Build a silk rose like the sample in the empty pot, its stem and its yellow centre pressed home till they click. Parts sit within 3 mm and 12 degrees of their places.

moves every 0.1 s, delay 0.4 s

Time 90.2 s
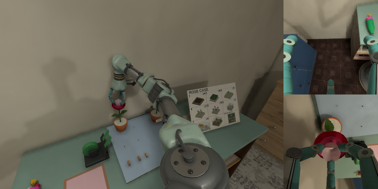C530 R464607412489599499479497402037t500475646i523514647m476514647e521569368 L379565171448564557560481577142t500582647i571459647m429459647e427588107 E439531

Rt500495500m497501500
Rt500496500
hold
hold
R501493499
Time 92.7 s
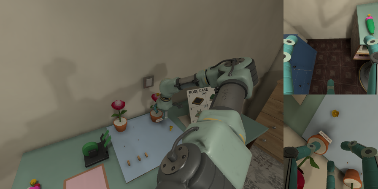C530 R537629407502597524418516444050t500467646i528516647m471517647e577538347 L378565172448564557560481577142t500582647i571459647m429459647e426588108 E439531

R507517499495503501500
hold
R501501498
hold
hold
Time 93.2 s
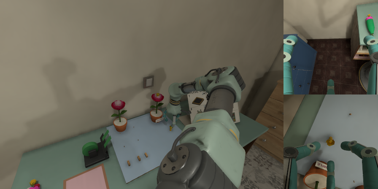C530 R549645406500600501411500455050t500467646i528516647m471517647e573547352 L378565171448564557560481577142t500582647i571459647m429459647e426588107 E439531

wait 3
R500499499
hold
hold
R500509499t500508500i495497500m505497500
R501519500t500509500
R501524500t500504500
R501522500t500504500i495497500m505497500
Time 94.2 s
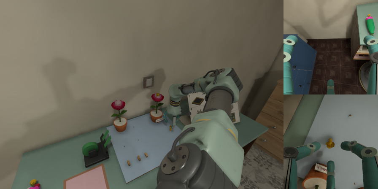C530 R549646406500600500411500455050t500467646i528516647m471517647e573548353 L378565171448564557560481577142t500582647i571459647m429459647e426588108 E439531

R501515499t500503499i495497498m505497498
R501508499t500513496i484491493m516491493
R501503499t500504499i494497498m506497498
Rt500509497i488493495m512493495
Rt500494503i507504504m493504504
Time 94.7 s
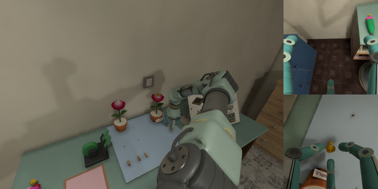C530 R549653406500600500411500455035t500475646i522513647m477513647e570552354 L378565171448564557560481577142t500582647i571459647m429459647e426588107 E439531

R500500499t500493503i509505504m492505504
Rt500492502i510506504m491505504
Rt500497500i504502501m496502501
Rt500501500i499500500m500500499
Ri498499499
